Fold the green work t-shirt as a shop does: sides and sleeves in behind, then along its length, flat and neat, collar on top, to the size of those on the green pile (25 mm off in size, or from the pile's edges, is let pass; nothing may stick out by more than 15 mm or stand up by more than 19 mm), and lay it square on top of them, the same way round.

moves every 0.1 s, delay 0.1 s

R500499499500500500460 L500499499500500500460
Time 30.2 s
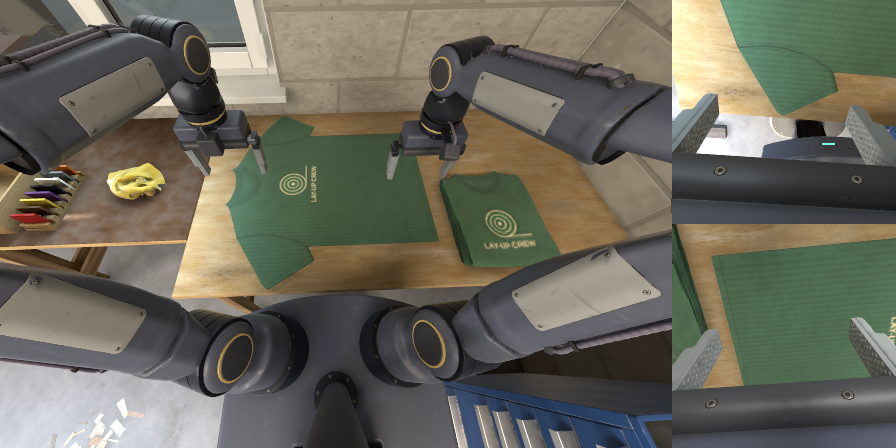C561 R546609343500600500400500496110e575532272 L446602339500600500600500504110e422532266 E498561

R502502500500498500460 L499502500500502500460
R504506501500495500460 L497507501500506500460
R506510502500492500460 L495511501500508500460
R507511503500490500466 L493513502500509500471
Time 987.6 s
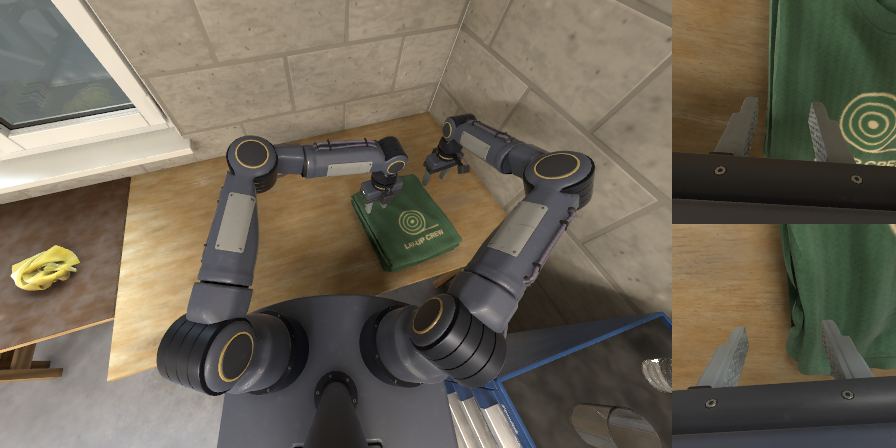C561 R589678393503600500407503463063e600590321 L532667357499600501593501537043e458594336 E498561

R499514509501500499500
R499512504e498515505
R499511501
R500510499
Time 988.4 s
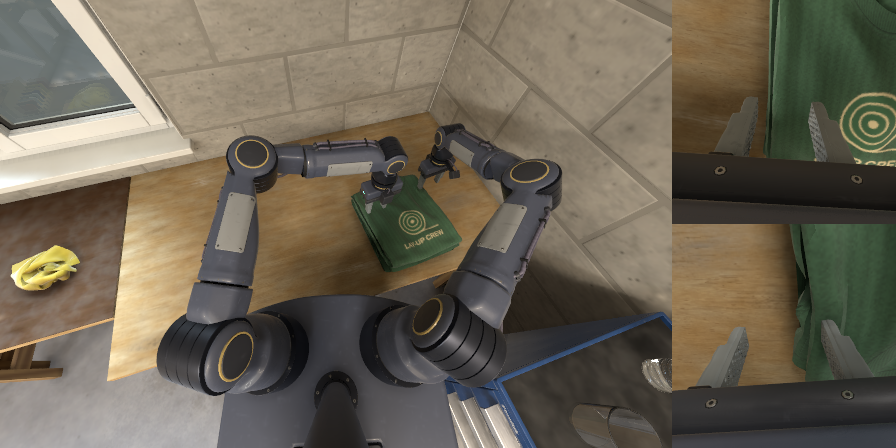C561 R589689398505600501407505463063e598600325 L532667357499600501593501537043e458594336 E498561

R502501500
R503500500
R502499500
R500499500
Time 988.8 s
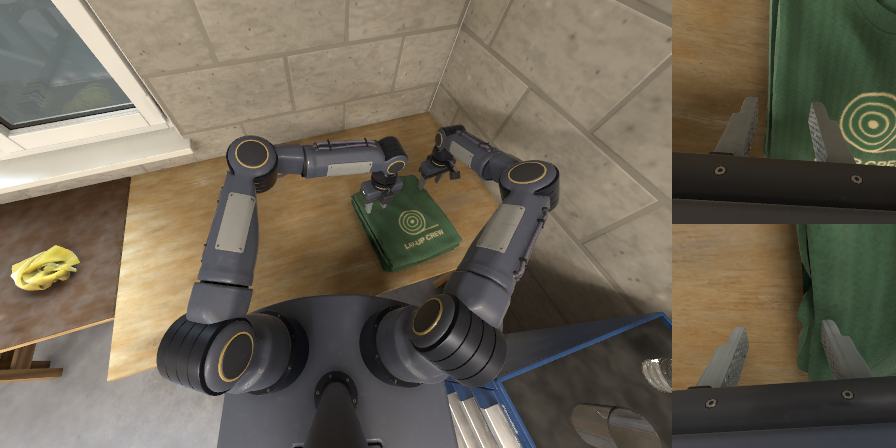C561 R590690398505600501407505463063e598601325 L532667357499600501593501537043e458594336 E498561

hold
R499499499
hold
R500498499500500500537
R499497499
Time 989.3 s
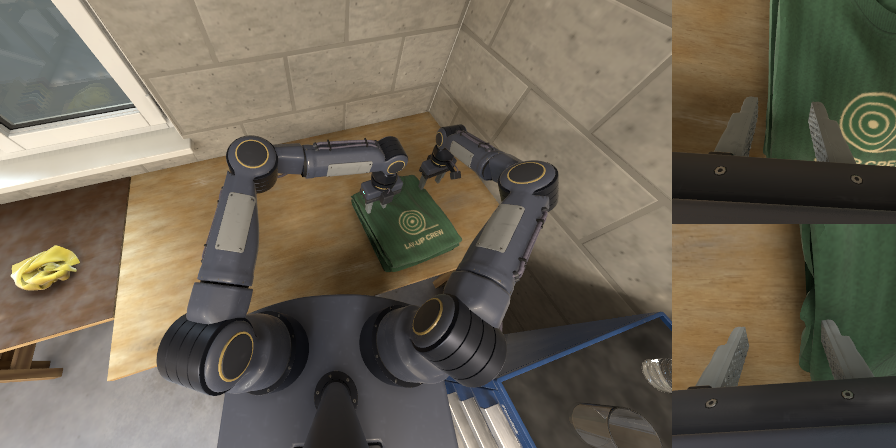C561 R590690398505600501407505463063e598601325 L532667357499600501593501537043e458594336 E498561

R499495499
R498491499
R497487499500500501500
R494482500499500502500
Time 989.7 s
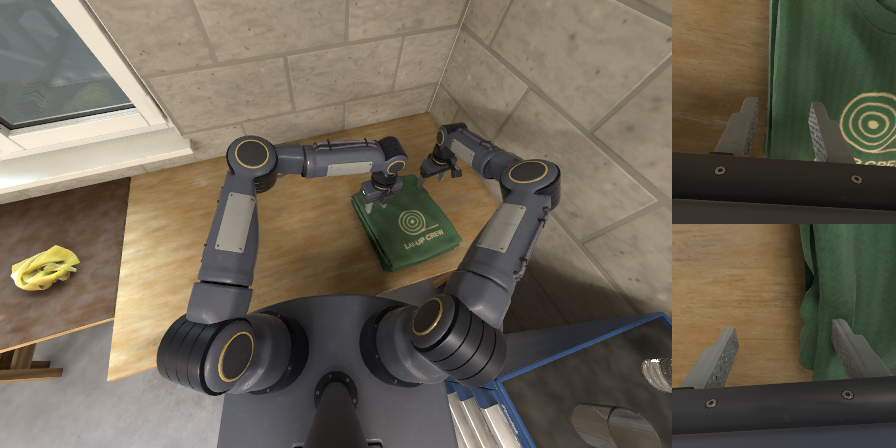C561 R590687398504600501407505463088e598600325 L532667357499600501593501537043e458594336 E498561

R492479500499500503500
R489478502
R489478502499500502500
R491480503
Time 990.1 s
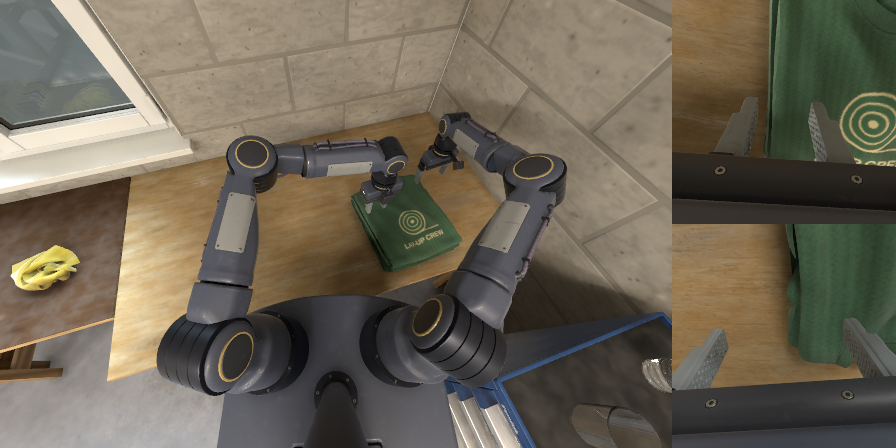C561 R587679399501600500407501463100e597596325 L532667357499600501593501537043e458594336 E498561

R494484503
R497490501
R498496500
hold
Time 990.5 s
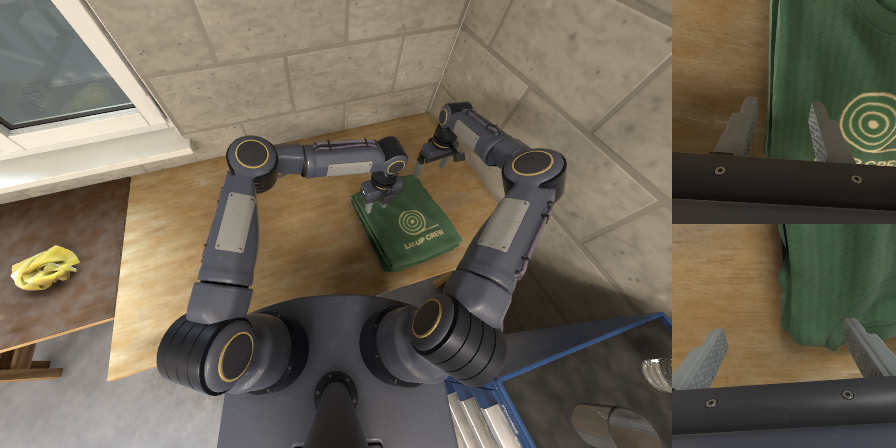C561 R585673401500600499407500463100e595593326 L532667357499600501593501537043e458594336 E498561

R499499499
R500498498
R502497490
R504495481
R507493474e519487481
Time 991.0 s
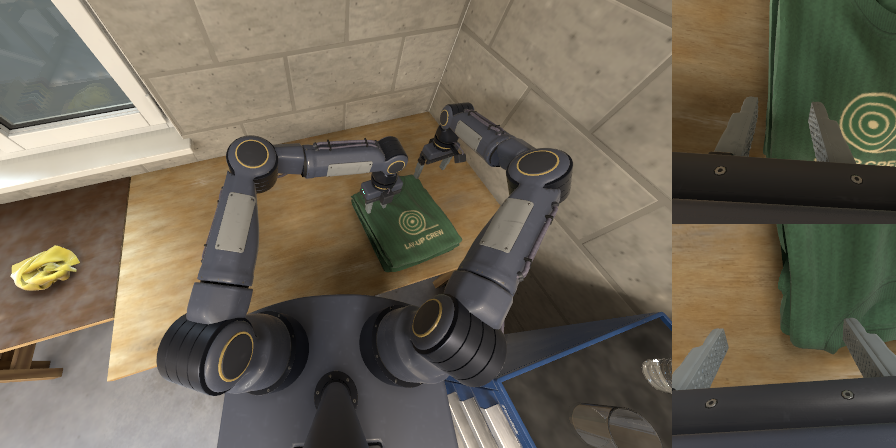C561 R585673398500600500407500463100e596592324 L532667357499600500593501537043e458594336 E498561

R507492472
R506493474
R504494478
R502496486
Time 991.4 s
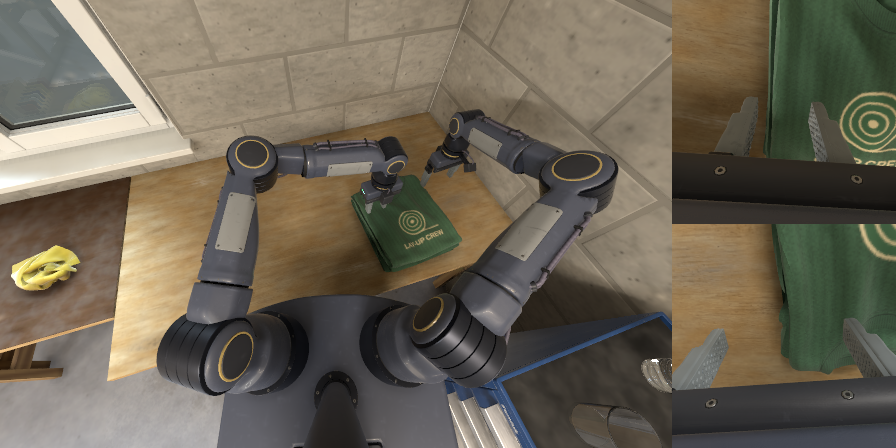C561 R588670387500600500407500463100e604585316 L532667357499600500593501537043e458594336 E498561

hold
hold
hold
R496489496500500500511 L501491500500500499540
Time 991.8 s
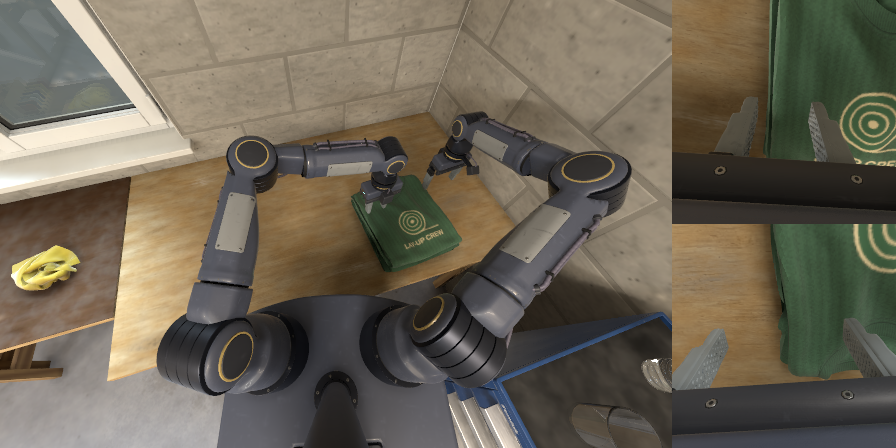C561 R589670385500600500407500463100e605583313 L532667357499600500593501537043e458594336 E498561

R493479492 L502483501500500499540
R491472489 L502477501500500500540
R490471488e500484489 L502475502500500500540
R491472489 L502476503500500500540
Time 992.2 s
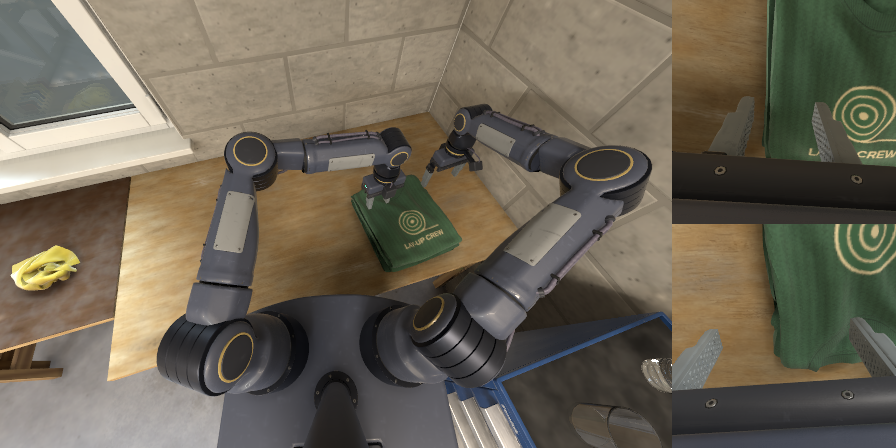C561 R587663382500600500407500463110e605578311 L533662358500600500593500537050e458591335 E498561

R493478490 L501481502500500500540
R495487494 L501488501500500500531
hold
hold
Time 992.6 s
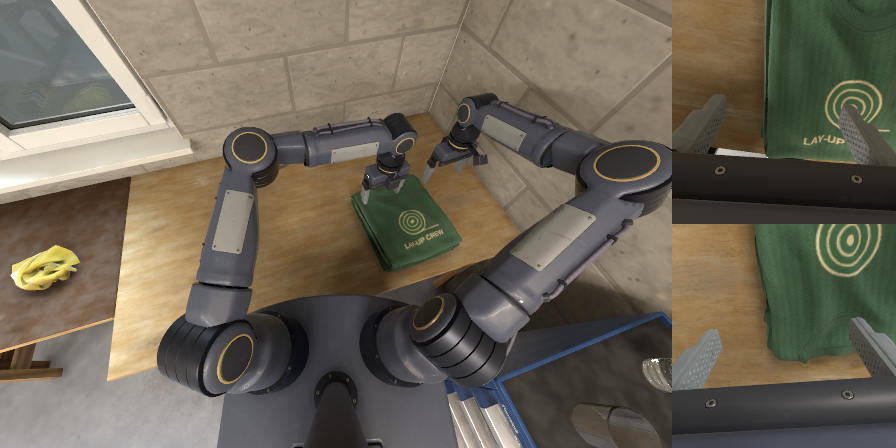C561 R584653379500600500407500463110e605572307 L534653359500600500593500537097e460588334 E498561

R499499499
hold
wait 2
R502497491 L502497491
R506495483 L505495483e502500500
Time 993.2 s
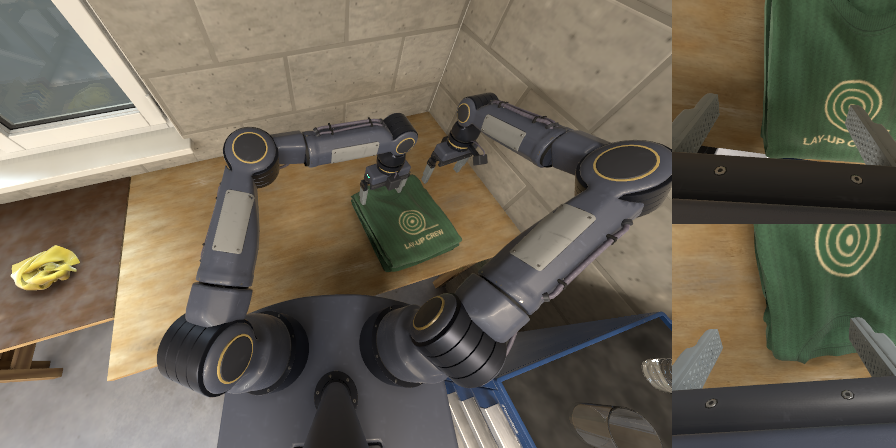C561 R584653379500600499407500463110e604572307 L534653359499600500593500537109e460588334 E498561

R509493476 L508493476
R509492474 L509494474
R509492472 L510493472
R509492473e506488476 L510493473
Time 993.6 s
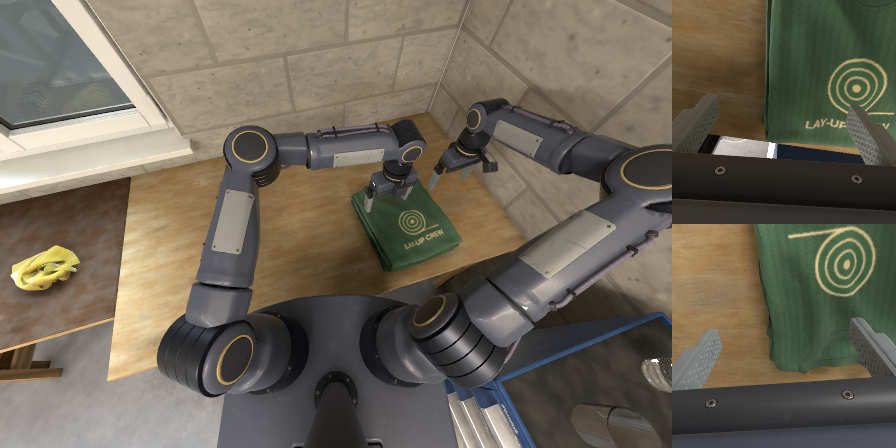C561 R587651370500600500407500463110e607566299 L537651350499600500593500537109e461586333 E498561

R508493476 L509493476
R507495480 L507494480
R503497489 L503497488
hold
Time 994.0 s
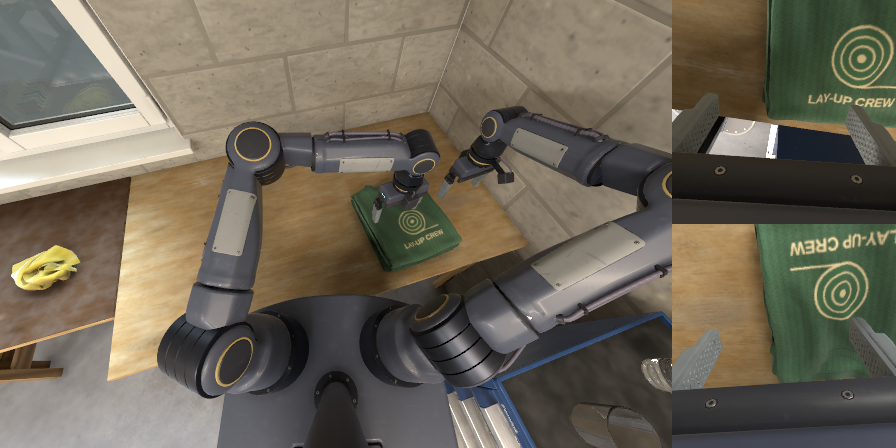C561 R591649361500600500407500463110e608561290 L541649341499600500593500537109e464583332 E498561

hold
R499499499
hold
R501498495 L500498495
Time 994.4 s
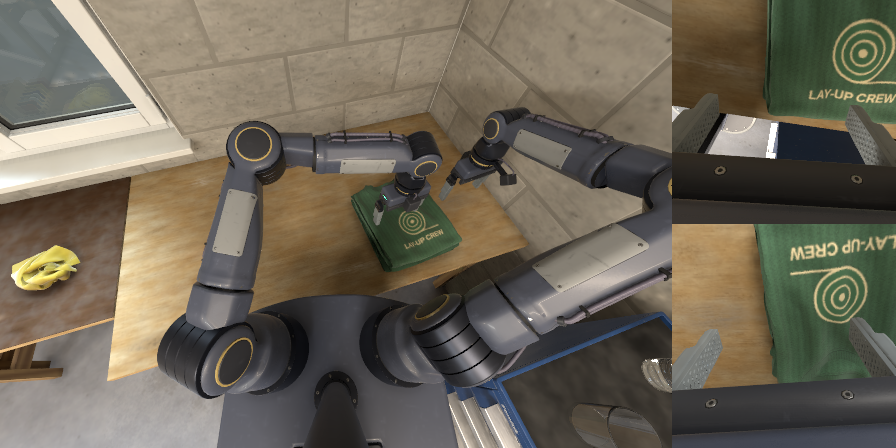C561 R592649359500600499407500463110e608560289 L542649339500600500593500537109e464582331 E498561

R504496488 L503497488e504502500
R506495481 L506495481
R508494476 L508495477
R509494475 L509494475
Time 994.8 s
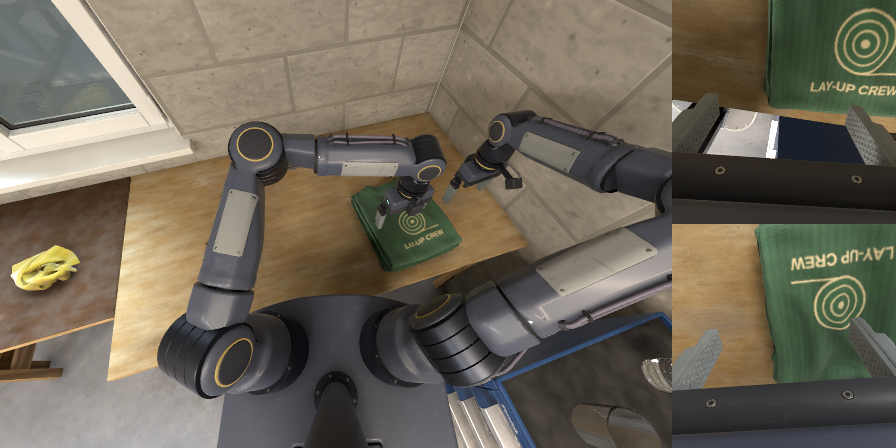C561 R593648355500600499407500463110e608558284 L543648335499600500593501537109e465582331 E498561

R509494474 L509494474
R508494476 L509495476
R507495479 L507496479e510499497
R505497486 L504497485
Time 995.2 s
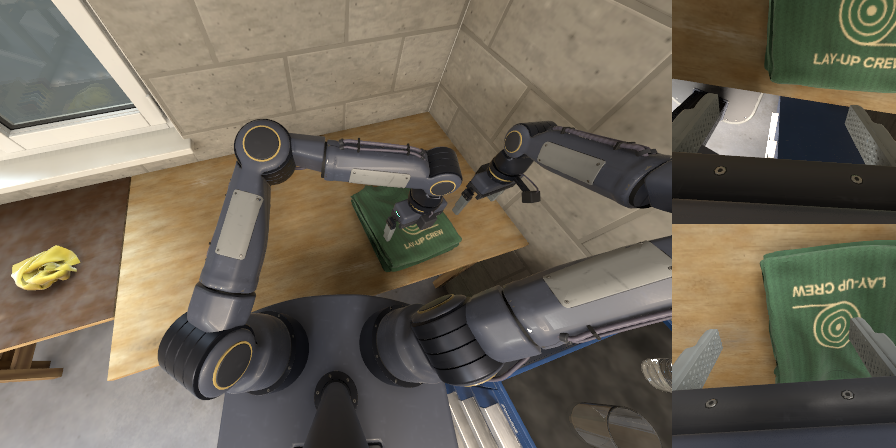C561 R598645345500600500407500463110e605551275 L548646325500600500593500537109e470579329 E498561

R502498493
L500499498
hold
hold
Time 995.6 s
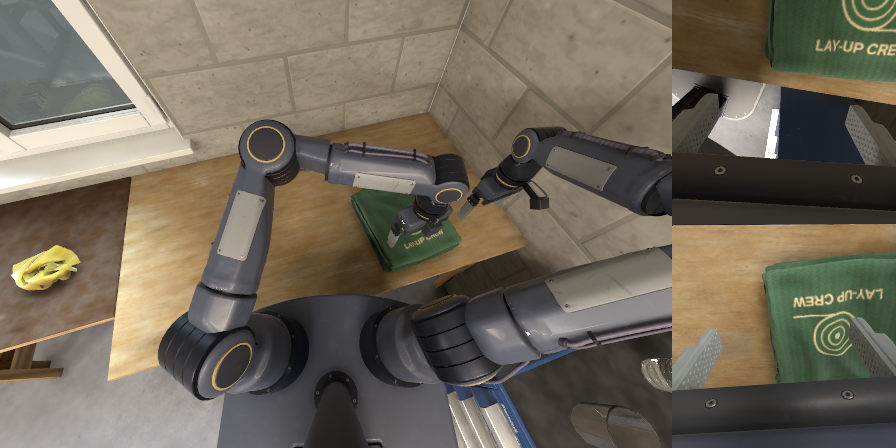C561 R599645341500600500407500463110e604549272 L549645321500600500593500537109e472579328 E498561

hold
hold
hold
hold
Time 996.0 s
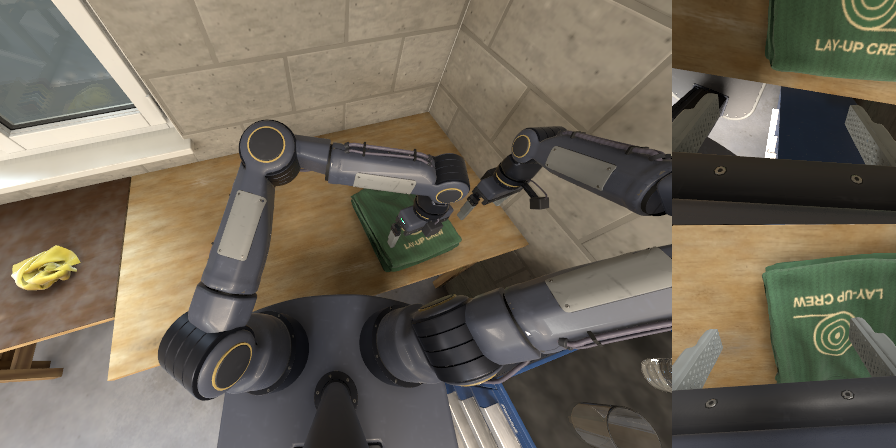C561 R599645341500600499407500463110e604549272 L549645321500600500593500537109e472579328 E498561

hold
hold
hold
hold
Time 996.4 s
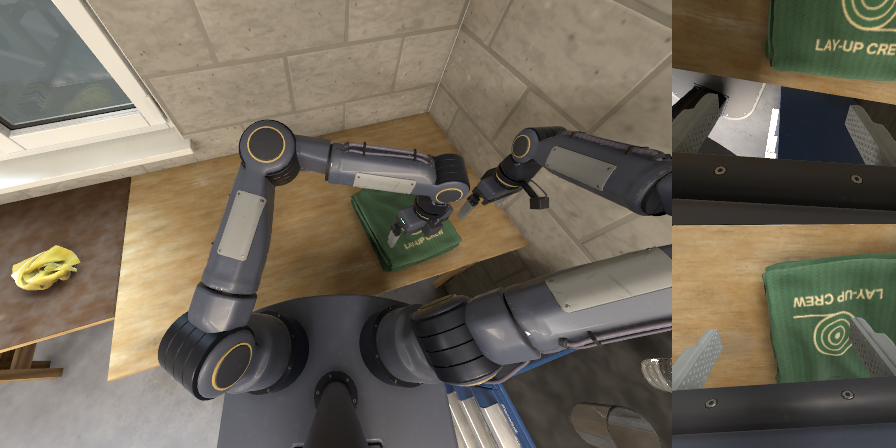C561 R599645341500600499407500463110e604549272 L549645321500600500593500537109e472579328 E498561

done
